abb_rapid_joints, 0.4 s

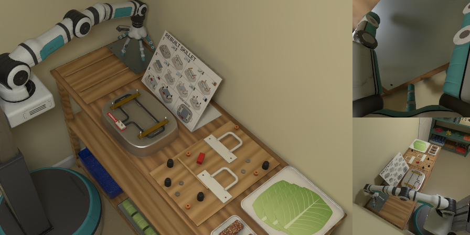R joints -12 78 34 1 72 12, 769 152 46, -8 0 -100, 100 -1 -8, 158, tips 0 -90 147, 113 -37 129, 53 73 147, -53 73 147, -111 -36 131. Torso joints 774. Base. Camera -261 -1354 1556, 44 49 -75, 77 -63 4
MoveAbsJ [-11.8,78.3,33.8,0.9,72.4,11.9], vmax, fine, tool0;
g_MoveTo 158.1;
Set_thumb [0.0,-89.7,146.9];
Set_index [112.8,-36.8,129.1];
Set_middle [53.3,73.0,146.9];
Set_ring [-52.6,72.8,147.0];
Set_little [-111.4,-36.1,130.6];
Set_torso [773.9];
Set_base [0.0,0.0,0.0];

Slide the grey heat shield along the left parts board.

MoveAbsJ [-11.8,78.5,35.5,0.9,70.5,12.0], vmax, fine, tool0;
Set_thumb [0.0,-89.4,147.0];
Set_index [112.0,-36.0,130.1];
Set_middle [53.0,72.7,147.1];
Set_ring [-53.1,72.5,147.1];
Set_little [-113.1,-36.6,128.8];
Set_base [0.0,-0.1,0.0];
